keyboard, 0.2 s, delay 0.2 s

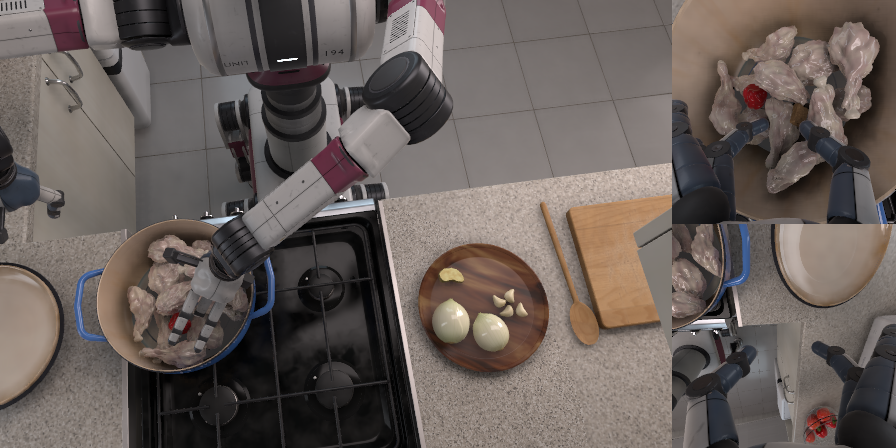R -510 872 335, -20 98 -5, -95 -21 -22, 64, tips 0 -42 145, 23 103 129, 0 40 147, -23 103 129. L -239 1011 237, -44 89 -10, 20 21 96, 35, tips 0 27 145, 23 -101 130, 0 -25 146, -23 -100 132. Camera 1100, 0 94 34, 100 0 0

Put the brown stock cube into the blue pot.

L> d20 r35 w4 z30 thumb 0 12 0 middle 0 -13 0 ring 0 1 1
